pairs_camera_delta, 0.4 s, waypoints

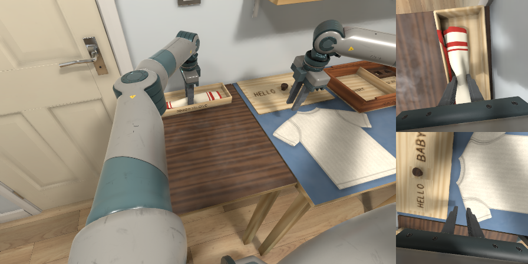R 358 -105 772, 0 61 80, 23 77 -59, 26. L -37 -143 904, 0 63 78, -28 -75 60, 29. Base. Camera 598, -2 -68 -73

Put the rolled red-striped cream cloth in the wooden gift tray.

R: position x=+0 y=+0 z=+0 | L: position x=+0 y=-13 z=-20 rotation rx=+0.0 ry=+0.0 rz=+0.0 | base forward=+0 left=+0 turn_left=+0.0
